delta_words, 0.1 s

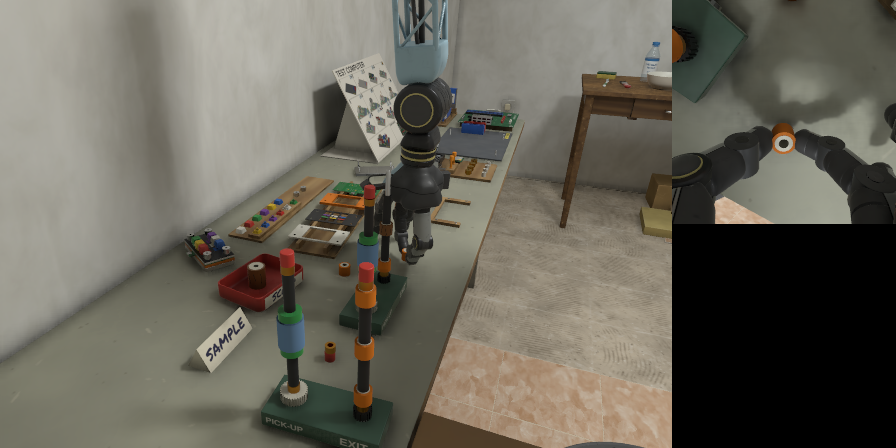R 136 460 847, -2 100 6, -26 -6 96, 15, tips 0 -21 176, 30 95 177, 0 18 178, -30 95 176. Camera 499, 0 43 90, 100 0 0

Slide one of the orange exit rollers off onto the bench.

R right 0 tipaway 0 close 15t500509497i500500500m500485494r500500500
